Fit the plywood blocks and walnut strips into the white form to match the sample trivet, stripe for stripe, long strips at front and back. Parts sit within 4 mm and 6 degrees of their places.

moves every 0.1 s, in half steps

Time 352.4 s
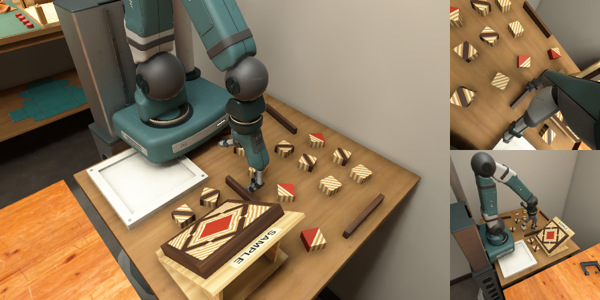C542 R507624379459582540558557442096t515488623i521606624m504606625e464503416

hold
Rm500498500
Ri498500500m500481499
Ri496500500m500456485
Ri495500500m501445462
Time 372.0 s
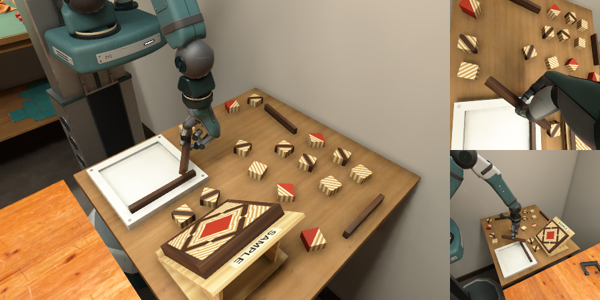C542 R474624397440580506580560491001t515534624i517557624m507545563e451491427

R383506513502570500500
R387508505502572500500
R394510498502568500500
R405512497500562500500
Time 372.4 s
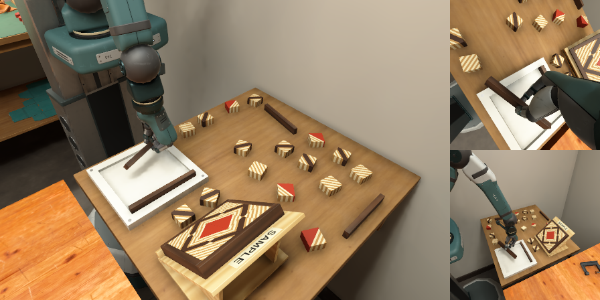C542 R451626399451580535565560454001t515534624i517557624m507545563e439486424

R423514496500552500500
R443514498500540500500
R465510499500524500500
R485504501
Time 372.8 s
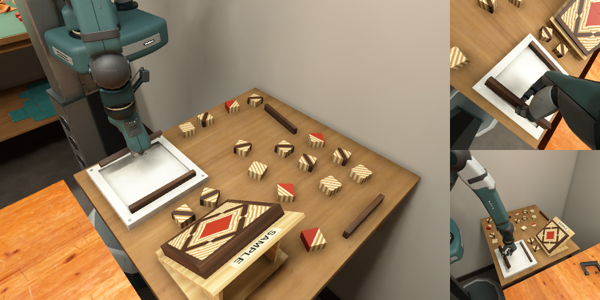C542 R441628399461580546551560439001t515534624i517557624m507545563e431486420

R496502499500502500500
R500500500
hold
R500508498500502500500
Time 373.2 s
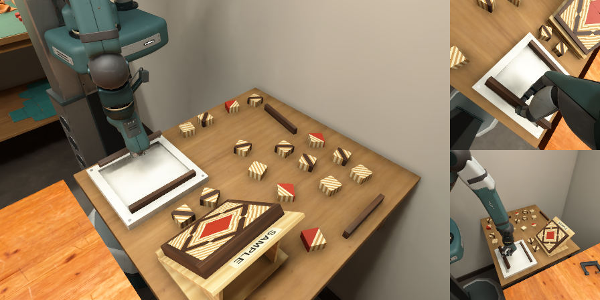C542 R441628399462580546551560438001t515534624i517557624m507545563e431486420

R500524498500506500500
R500532498500506500500
R500532498500504500500
R496524497
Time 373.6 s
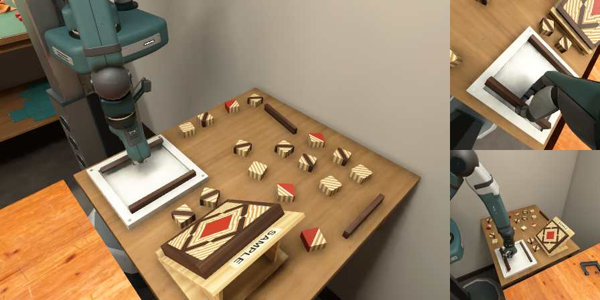C542 R441634399463580548549560437001t515534624i517557624m507545563e433491415

R493510496
R493504494
R496504497
R500504500
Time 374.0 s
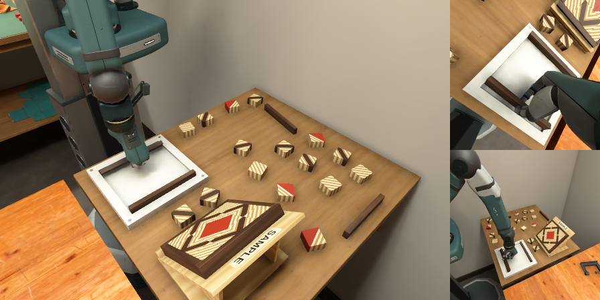C542 R440636398463580548549560437001t516534624i517557624m507545563e432492414

R502504500
R502502500500496500500t500504499i500496499
R502498502500492500500t501500500i501500500
R499496504500492500500t500498500i500502500
